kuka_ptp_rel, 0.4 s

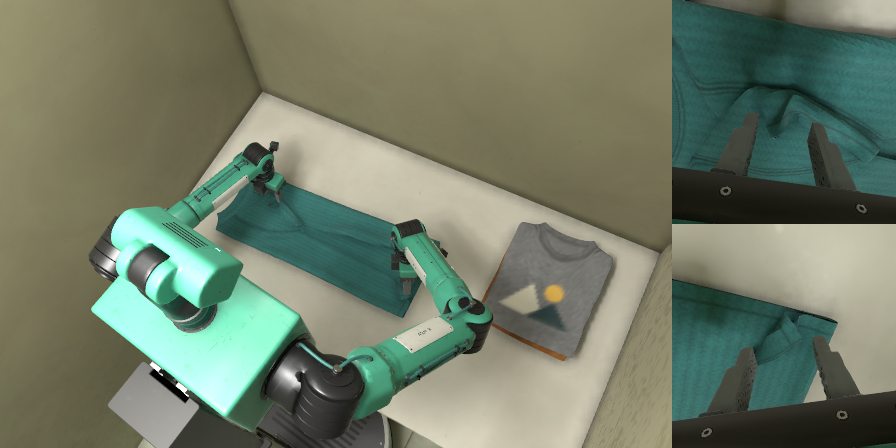R joints 52 17 -96 66 -109 75 -71, 502 -106 75, -27 -11 -96, -77 -58 28, 50. L joints 12 29 -16 74 31 -83 12, 518 407 72, -4 0 -100, 10 -99 0, 44. Torso joints 923. Base. Camera 6 -495 1792, 28 35 -89, 58 -80 -13

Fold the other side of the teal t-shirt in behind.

R: PTP_REL {A1 0.24, A2 3.08, A3 -2.64, A4 6.98, A5 -5.78, A6 -5.58, A7 -5.60}
L: PTP_REL {A1 -2.16, A2 0.61, A3 0.69, A4 2.09, A5 -0.02, A6 1.68, A7 0.34}
